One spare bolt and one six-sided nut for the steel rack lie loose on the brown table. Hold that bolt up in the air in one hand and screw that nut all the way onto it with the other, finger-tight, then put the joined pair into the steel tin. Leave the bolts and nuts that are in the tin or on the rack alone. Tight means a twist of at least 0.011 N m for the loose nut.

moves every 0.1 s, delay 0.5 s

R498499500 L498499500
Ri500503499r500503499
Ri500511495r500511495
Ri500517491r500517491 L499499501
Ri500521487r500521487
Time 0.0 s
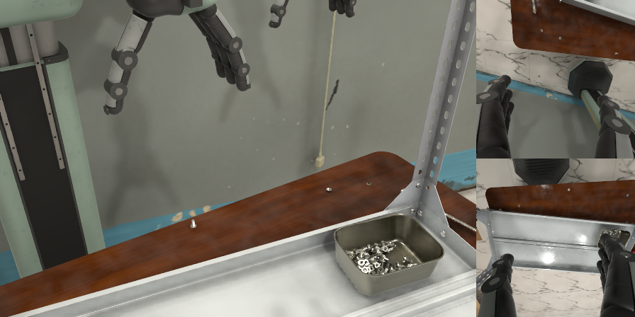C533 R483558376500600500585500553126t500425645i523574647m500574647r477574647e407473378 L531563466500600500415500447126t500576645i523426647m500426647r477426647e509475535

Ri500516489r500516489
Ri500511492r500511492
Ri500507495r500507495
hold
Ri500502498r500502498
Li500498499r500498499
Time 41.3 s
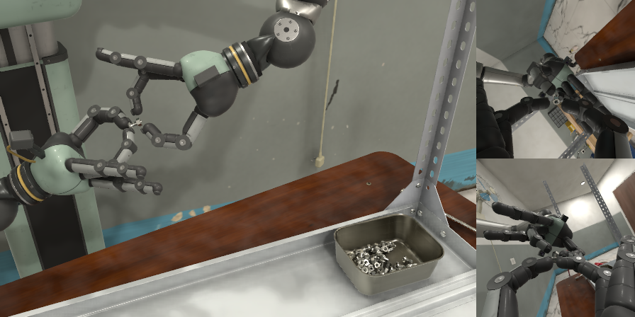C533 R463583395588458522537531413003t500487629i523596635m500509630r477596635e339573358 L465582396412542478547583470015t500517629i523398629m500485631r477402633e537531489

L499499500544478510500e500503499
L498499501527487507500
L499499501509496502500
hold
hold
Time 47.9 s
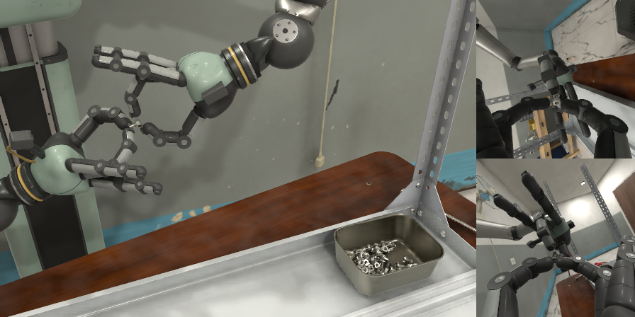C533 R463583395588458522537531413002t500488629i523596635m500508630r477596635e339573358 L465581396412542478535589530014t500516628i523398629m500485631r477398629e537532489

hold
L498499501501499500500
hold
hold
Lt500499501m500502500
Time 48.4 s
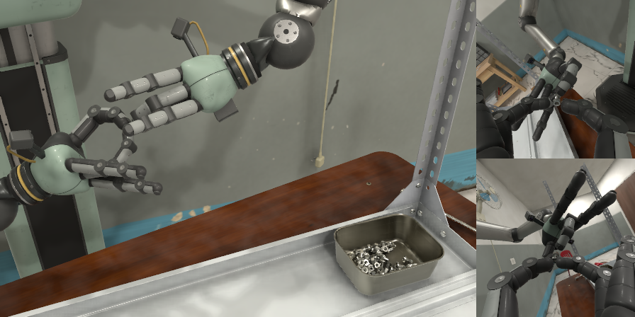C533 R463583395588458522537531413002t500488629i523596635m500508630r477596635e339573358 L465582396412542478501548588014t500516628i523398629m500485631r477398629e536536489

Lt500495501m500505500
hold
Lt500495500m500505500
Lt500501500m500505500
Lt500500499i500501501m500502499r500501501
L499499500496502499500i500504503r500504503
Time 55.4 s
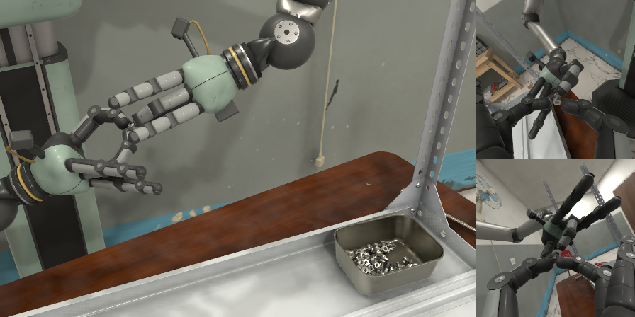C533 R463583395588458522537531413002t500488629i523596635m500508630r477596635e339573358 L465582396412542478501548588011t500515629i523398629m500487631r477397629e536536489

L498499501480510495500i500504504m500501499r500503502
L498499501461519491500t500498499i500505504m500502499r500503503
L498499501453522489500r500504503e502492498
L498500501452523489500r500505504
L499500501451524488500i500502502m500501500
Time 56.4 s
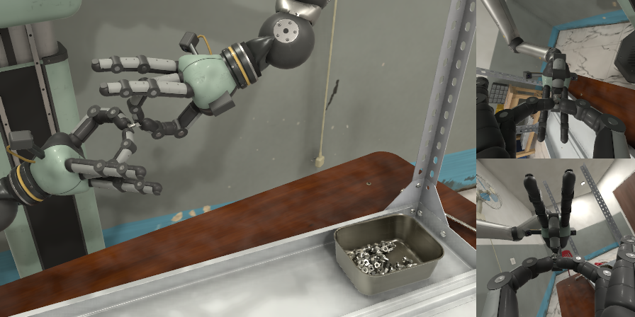C533 R463584395588458522537531413002t500488629i523596635m500508629r477596635e339573358 L465582396412542478540591514005t500514629i523403634m500491630r477404634e537532489

L499500501451523488500i500501501
L499500501452523489500
L499500500452523489500
L498500500452523488500
L498499500451524488500e500493496
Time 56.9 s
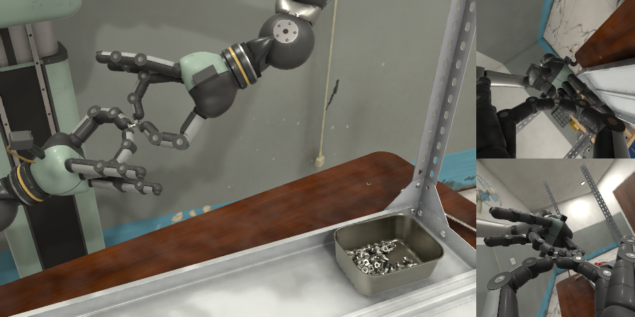C533 R463583395588458522537531413002t500488629i523596635m500508629r477596635e339573358 L465582396412542478545556430005t500513629i523403634m500491630r477404635e537529489

L498499500452523489500
L499500500452523489500
L499500501451523488500e501491497
L499499500451523488500m500502499
L498499500455521489500
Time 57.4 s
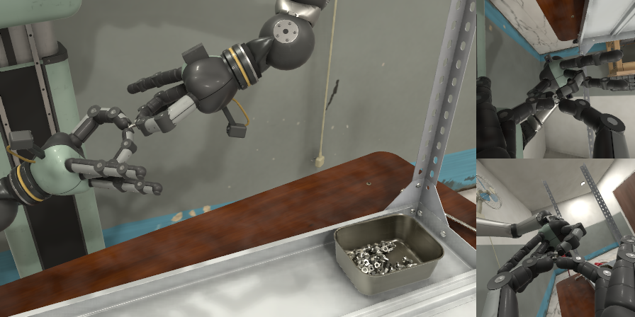C533 R463583395588458522537531413002t500488629i523596635m500508629r477596635e339573358 L465582396412542478508466406005t500513628i523405635m500491630r477404635e537527489

L498499500472514493500
L498499501491505498500
Lm500501500
Lt500501500m500499500
hold
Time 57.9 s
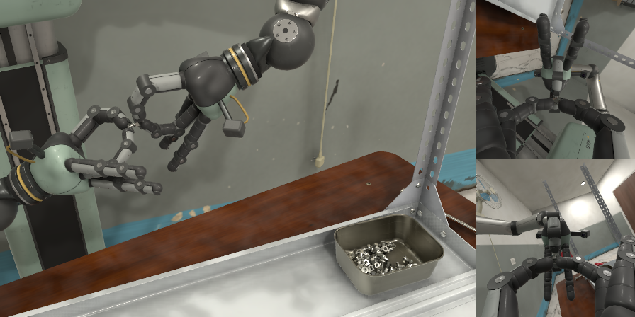C533 R463583395588458522537531413002t500488629i523596635m500508630r477596635e339573358 L465582396412542478463410475005t500513628i523405635m500491631r477404635e538523488

Lt500502500m500499500
Lt500502500m500499500
Lt500504500m500497500
Lt500502500m500496500
hold
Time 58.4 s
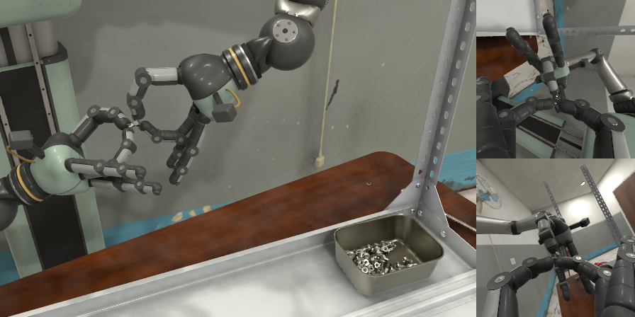C533 R463583395588458522537531413002t500488628i523596635m500508630r477596635e339573358 L465582396412542478458409493006t500513628i523405635m500490630r477404635e538523488

Li500498498m500497500r500498499
L499500500503498500500i500495496m500499500r500496497
L499499501520490504500i500494495r500495496
L499499501539481509500t500500501i500495496r500497497
L499499501547477511500i500497497r500496496
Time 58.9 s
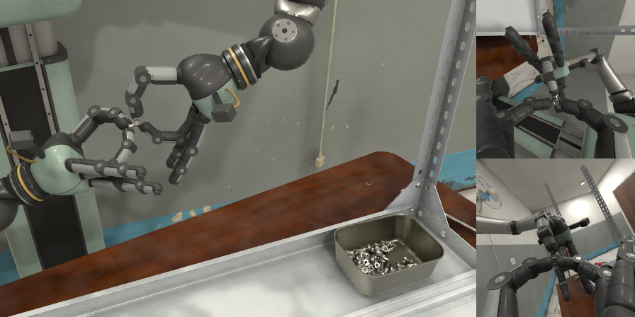C533 R463583395588458522537531413002t500488629i523596635m500508630r477596635e339573358 L465582396412542478458409493013t500516628i523405635m500486630r477404635e538523488

L499499501548477511500i500498498
L499499501548477512500
L499499500548477512500e500503498
L499499500548477511500
L498499500549477511500
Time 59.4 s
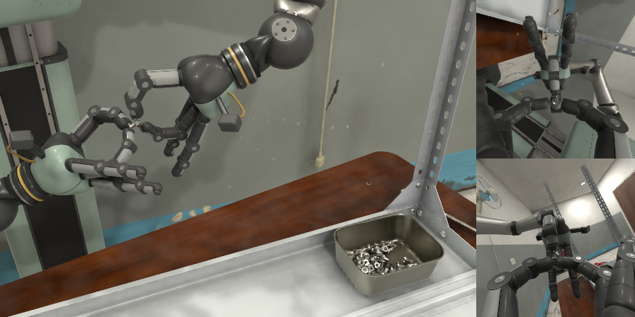C533 R463583395588458522537531413002t500488629i523596635m500508630r477596635e339573358 L465582396412543478476421443014t500517629i523399630m500485630r477402633e537525488

L498499501548477511500
L499499501548477511500
L499499501548477511500
L499499500548477511500
L499499500548477511500
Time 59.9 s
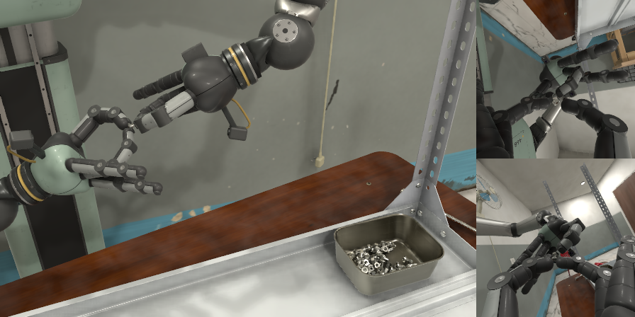C533 R463583395588458522537531413002t500488629i523596635m500508630r477596635e339573358 L465582396412542478520491402014t500517629i523398629m500485630r477402633e537528489

L499499500548476511500e501503497
L498499500549476512500
L499499500549476512500
L499500500549477511500
L499500500548477511500
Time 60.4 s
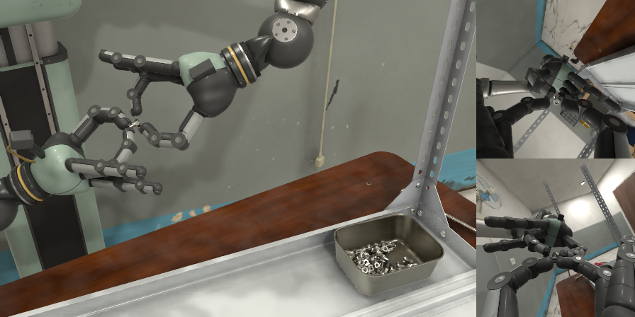C533 R463583395588458522537531413002t500488629i523596635m500508630r477596635e339573358 L465582396412543478548578460014t500517629i523398629m500485630r477402633e537531489

L499499500548477511500
L499499501545478511500e500503498
L499500501528486507500
L499499501509496502500
hold
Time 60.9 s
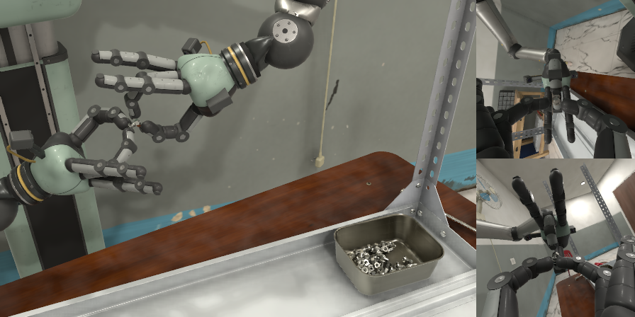C533 R463583395588458522537531413002t500488629i523596635m500508630r477596635e339573358 L465582396412543478528583549014t500517629i523398629m500485630r477402633e536534489

hold
Lt500498500m500502500
Lt500495500m500505500
hold
Lt500496500m500505500
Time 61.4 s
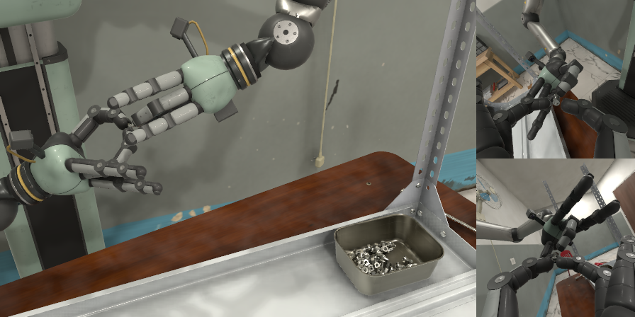C533 R463583395588458522537531413002t500488629i523596635m500508630r477596635e339573358 L465582396412542478501547588014t500517629i523398629m500485630r477402633e536535489

Lt500501500m500505500
Lt500501499m500501499
L498499500496501499500t500500499i500502502m500501499r500497498
L498499500479510495500t500498499i500503503m500502499r500498499
L498499501461519491500i500504504r500499499
L498499501453522489500i500505504r500501501
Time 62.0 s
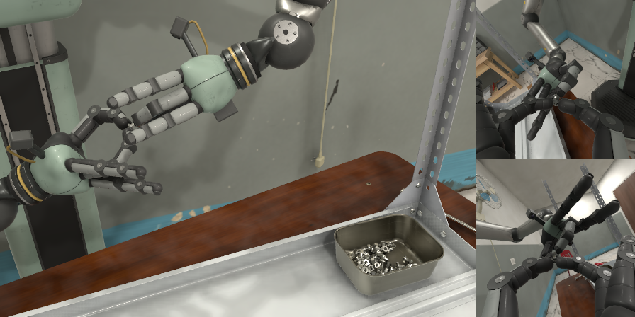C533 R463583395588458522537531413002t500488629i523596635m500508630r477596635e339573358 L465582396412542478501548588006t500513629i523398629m500490631r477402633e536535489

L499499501452523489500i500503502
L499500501452523488500
L498500500452523488500i500501501e501492497
L498500501452523489500
L498499501451524489500
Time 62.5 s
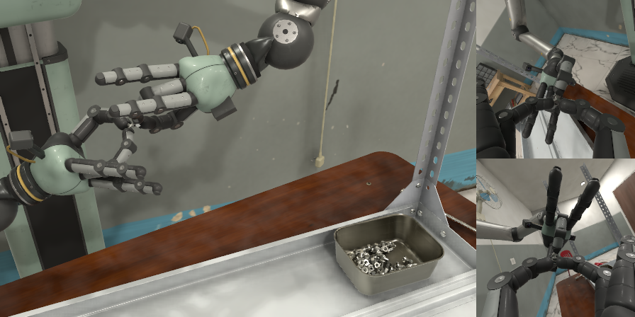C533 R463583395588458522537531413002t500488628i523596635m500508630r477596635e339573358 L464581396412542477526581552005t500513629i523402633m500490631r477402633e536534489

L499500501452523488500
L499500500451523488500
L498499500452523489500
L498500501451524488500e500492498
L498500501451523488500
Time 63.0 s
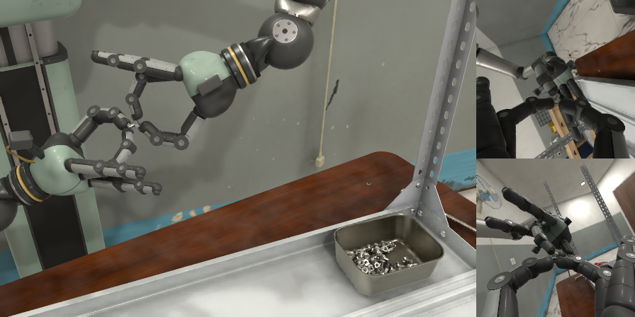C533 R463584395588458522537531413002t500488629i523596635m500508630r477596635e339573358 L464582396412542478547576455005t500513629i523404635m500491630r477401633e537531489

L498499500452523489500
L499499500453523489500
L499500500451523488500
L498500500452523489500e500492496
L498499500451524488500i500499499
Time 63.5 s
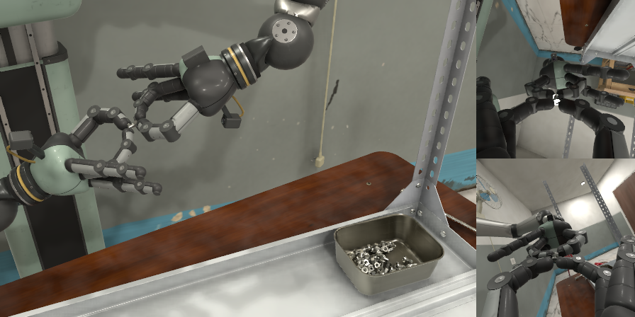C533 R463584395588458522537531413002t500488629i523596635m500508629r477596635e339573358 L464582396412542478522493403005t500513629i523404635m500491630r477401633e537528489

L498499500452523488500m500502499
L498500500455521489500
L499500500473513494500i500501501
L499499501490505498500i500501501m500502499
Li500501500m500501500
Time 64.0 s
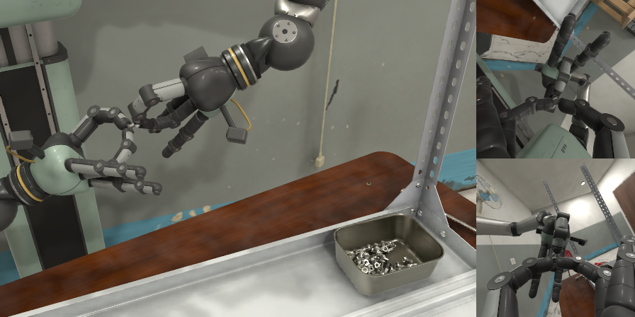C533 R463583395588458522537531413002t500488628i523596635m500508630r477596635e339573358 L465582396412542478470415457005t500513629i523404635m500490631r477401633e537524488

Lt500501500i500500499m500499500
Li500499499
L498500500t500502500m500499500
Lt500502500m500499500
Lt500504500m500496500
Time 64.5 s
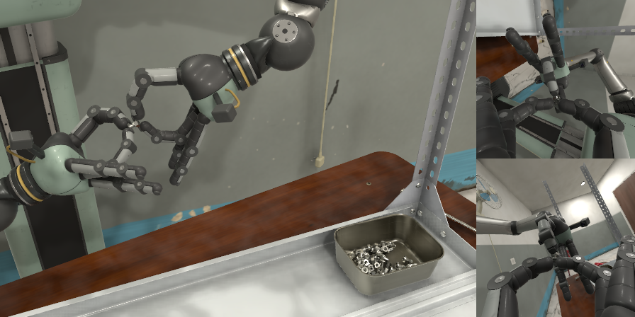C533 R463583395588458522537531413002t500488628i523596635m500508630r477596635e339573358 L465582396412542478458409493005t500513629i523405635m500490631r477401633e538523488

Lt500503500m500496500
L499499501t500502500
Li500497498m500498500r500498498
L499499501503498501500i500495496r500497497
L499499501520490505500r500497497
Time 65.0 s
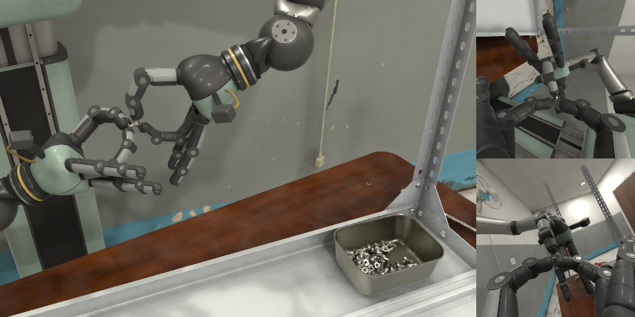C533 R463583395588458522537531413002t500488629i523596635m500508630r477596635e339573358 L464582396412542478458409493009t500515629i523404634m500488631r477401633e538523487

L499499501539482509500i500498498r500496496
L499499500548478511500i500496497r500496496
L498500501549477511500r500497498e499502499
L498499501548477511500i500497497
L499498501548477511500r500496496
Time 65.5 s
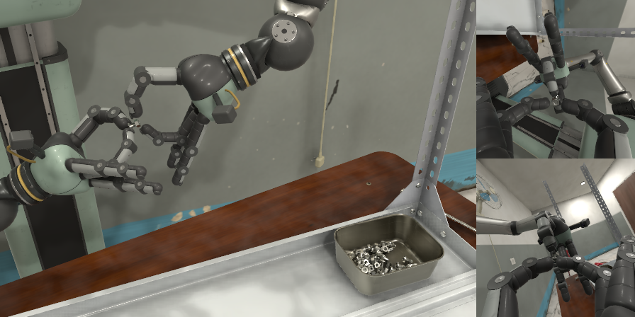C533 R463583395588458522537531413002t500488629i523596635m500508630r477596635e339573358 L464582396412542478465411470014t500517628i523401632m500485631r477402633e537524488

L499499501548477511500r500497497
L499499500548477511500
L499499500548477511500
L498499500548477511500
L498499500548477511500
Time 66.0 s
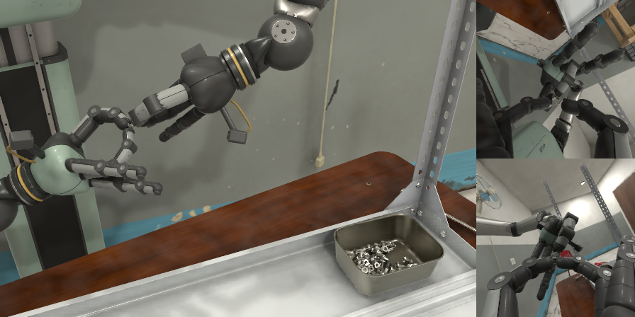C533 R463583395588458522537531413002t500488629i523596635m500508630r477596635e339573358 L464582396412542478511472404015t500517629i523397629m500485631r477399631e537526488

L499499500548477511500e500503497
L499499500548477511500
L499499500548477511500
L499500501549476511500
L499499500548477511500
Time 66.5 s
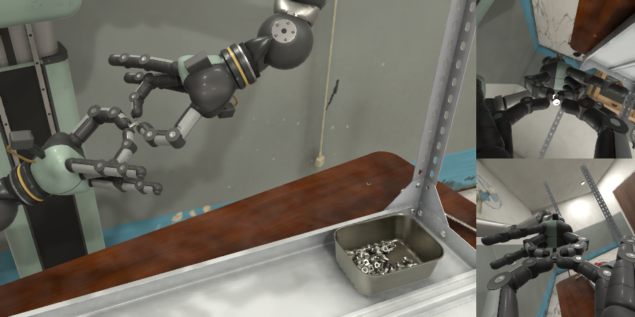C533 R463583395588458522537531413002t500488629i523596635m500508630r477596635e339573358 L464582396412542478546561435015t500517629i523397629m500485631r477398629e537530489

L499499500548477512500
L499499500547477511500e499504499
L499500501548477511500
L499499500545478511500
L498499500527487506500
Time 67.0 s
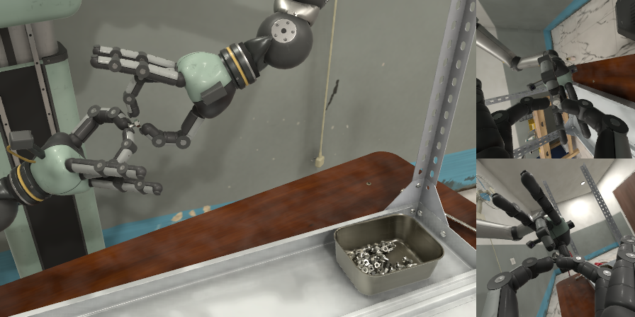C533 R463583395588458522537531413002t500488629i523596635m500508630r477596635e339573358 L464582396412543478538590521015t500517629i523397629m500485631r477398629e536533489

L498499501509496502500
hold
L499500501500500500500
Lt500499500m500502500
Lt500495500m500505500
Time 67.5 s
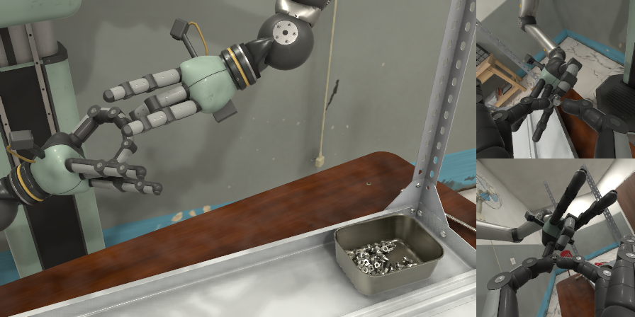C533 R463583395588458522537531413002t500488629i523596635m500508630r477596635e339573358 L464582396412543478501548588015t500517629i523397629m500485631r477398629e536536489

Lm500505500
Lm500505500
Lt500501500m500505500
Lt500501500m500501499
L499499500496501499500t500500499i500503503m500502498r500503503
L499499501479510495500t500498499i500505504r500505504
L499499501461519491500i500506505r500506505
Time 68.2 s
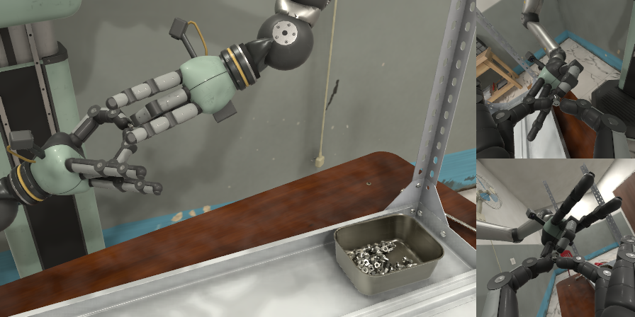C533 R463583395588458522537531413002t500488629i523596635m500508630r477596635e339573358 L464582396412542478501548588007t500513629i523397629m500489631r477398629e536536489

L499499501453523489500i500503503m500501500e502491497
L498499501452523488500i500503502
L498499501452523488500r500502501
L499499501451523489500
L499499501451524489500r500501501
